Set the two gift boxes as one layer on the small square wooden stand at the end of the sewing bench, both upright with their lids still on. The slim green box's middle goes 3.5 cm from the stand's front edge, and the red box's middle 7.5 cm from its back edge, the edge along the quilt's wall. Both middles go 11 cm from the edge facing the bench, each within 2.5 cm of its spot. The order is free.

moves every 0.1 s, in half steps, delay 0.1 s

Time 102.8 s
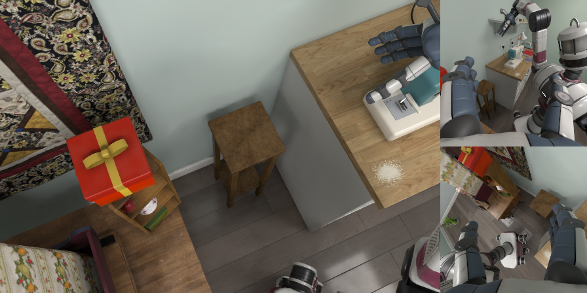C570 R574647342434575497535535587126t500425645i523574647m500574647r477574647e589622270 L494642211565511575576497435126t500576645i523426647m500426647r477426647e505656108

hold
Rt500498499i500503499m500503499r500503499
Rt500490494i500510495m500510495r500510495
Rt500481487i500520489m500520489r500520489
Rt500476482i500524484m500524484r500524484
Rt500480484i500520486m500520486r500520486
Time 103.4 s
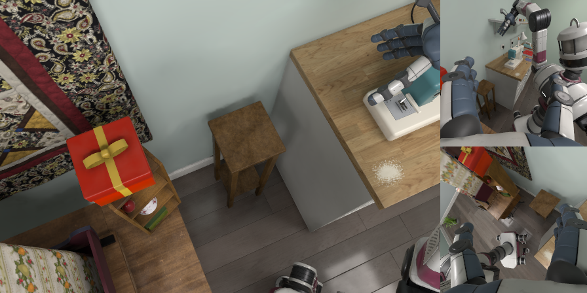C570 R574647342434575497535535587126t500414639i523587640m500587640r477587640e589622270 L494642211565511575576497435126t500576645i523426647m500426647r477426647e505656108

hold
hold
hold
R498500501t500501500i500499500m500499500r500499500
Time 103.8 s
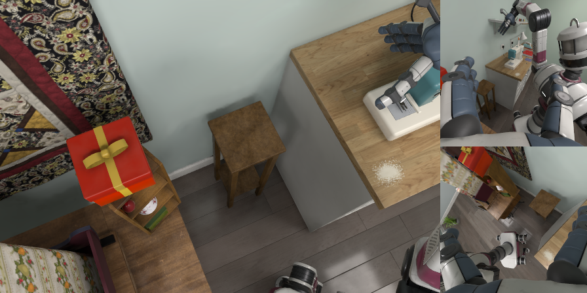C570 R574647342434575497535535587126t500399626i523602629m500602629r477602629e589622270 L494642211565511575576497435126t500576645i523426647m500426647r477426647e505656108

R489506499501500502500t500505505i500490506m500490506r500490506
R473512496501498504500t500508507i500489507m500489507r500489507
R449524494504494505500t500502502i500500501m500500501r500500501
R428534492504492505500t500512508i500496503m500496503r500496503
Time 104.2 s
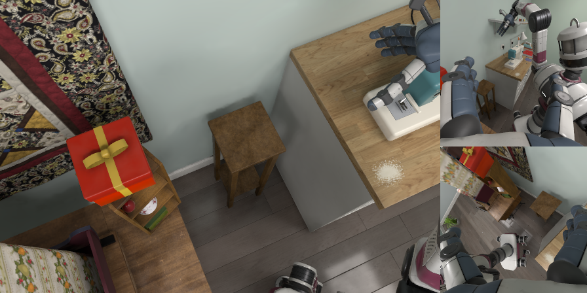C570 R570648341432573496533535588126t500403630i523594634m500594634r477594634e588622269 L494642211565511575576497435126t500576645i523426647m500426647r477426647e505656108

R410542490504492507500t500504504i500497501m500497501r500497501e451514480
R403544488507488508500i500498500m500498500r500498500e449518479
R401546489510484511500t500500501i500499500m500499500r500499500e454518484
R402546490513478515500i500499501m500499501r500499501e461516492
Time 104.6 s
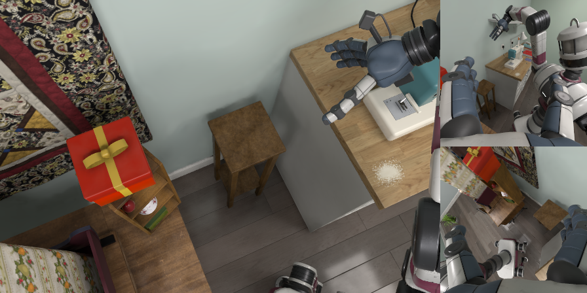C570 R551657339429570494524533591126t500407634i523592635m500592635r477592635e579624265 L494642211565511575576497435126t500576645i523426647m500426647r477426647e505655108

R403548494516476516500i500498501m500498501r500498501e466516499
R403550494516476516500e468518504
R401550495515476518500e467520509
R401548493515476520500e466520513
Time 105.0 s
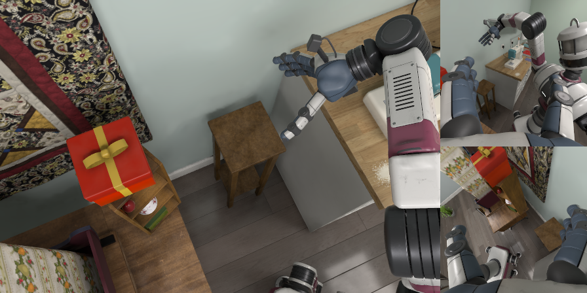C570 R530668337423562488504524597126t500408634i523591636m500591636r477591636e571628264 L494642211565511575576497435126t500576645i523426647m500426647r477426647e505656108

R401548493515478520500e467522515
R403548492513478521500e468524519
R402546490512480523500e468528523
R399546489510480524500e466530526
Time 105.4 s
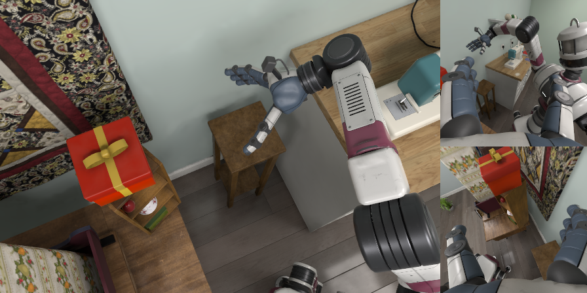C570 R509678334417552480485514598126t500408634i523590636m500590636r477590636e564633268 L494642211565511575576497435126t500576645i523426647m500426647r477426647e505656108

R400544485508480525500e467532528
R401542480505482528500e466534530
R400540478503484528500e466538530
R402538478501484527500e466542532
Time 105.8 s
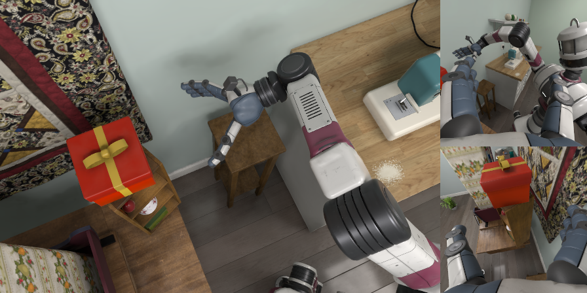C570 R487687330412538470469505595126t500408634i523591636m500591636r477591636e556640273 L494642211565511575576497435126t500576645i523426647m500426647r477426647e505655108

R414532476498486526500e472540530
R430522479497488522500e477536525
R452514482497492516500
R471508489497496511500
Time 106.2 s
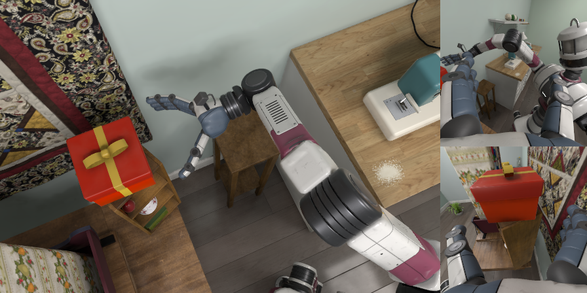C570 R470693325411523460459500591126t500408634i523591636m500591636r477591636e550648279 L494642211565511575576497435126t500576645i523426647m500426647r477426647e505656108

R485504494
R496500499
hold
hold
hold
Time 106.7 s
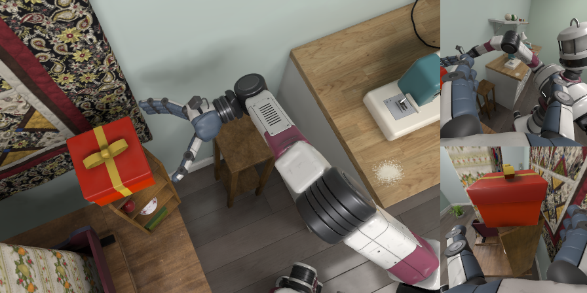C570 R467694324411519459459500591126t500408634i523591636m500591636r477591636e548651281 L494642211565511575576497435126t500576645i523426647m500426647r477426647e505655108

R492502496
R483504493
R473506488
R468508485
R465508484
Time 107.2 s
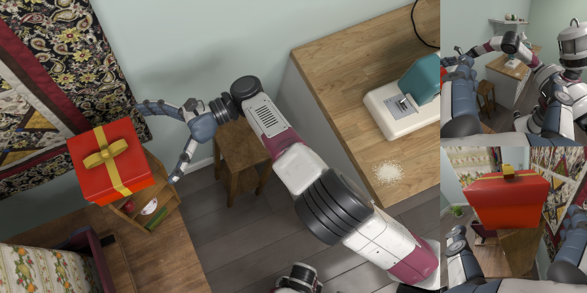C570 R464694323411519460459500591126t500408634i523591636m500591636r477591636e547652280 L494642211565511575576497435126t500576645i523426647m500426647r477426647e505656108

R467508484
R472506486
R480504490
R490502495
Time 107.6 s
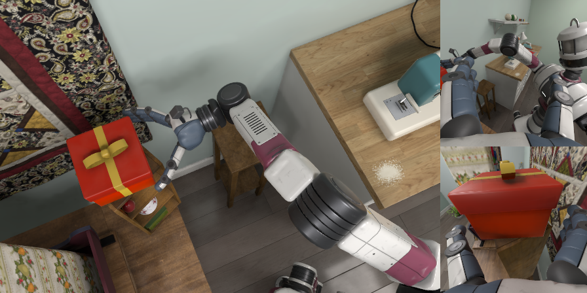C570 R457696319411519459459500591126t500408634i523591636m500591636r477591636e545654279 L494642211565511575576497435126t500576645i523426647m500426647r477426647e505655108

hold
hold
Rt500506504i500496503m500496503r500496503
Rt500507505i500495504m500495504r500495504
Rt500507505
